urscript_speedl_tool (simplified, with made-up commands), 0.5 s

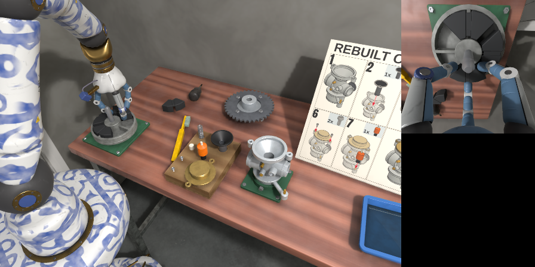R -303 572 718, 0 100 -1, -50 1 86, 43, tips 0 -31 146, 26 14 146, -25 14 146. Base. Camera 633, -7 69 72, 99 10 0

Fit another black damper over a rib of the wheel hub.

speedl(in_tool([-0.031, 0.017, -0.031, 0.00, 0.00, 0.00]), a=5)
rq_move(172)
set_thumb([0.000, -0.001, 0.001])
set_index([0.001, 0.002, 0.003])
set_middle([-0.005, 0.002, 0.000])
set_base([0.000, 0.000, 0.000])
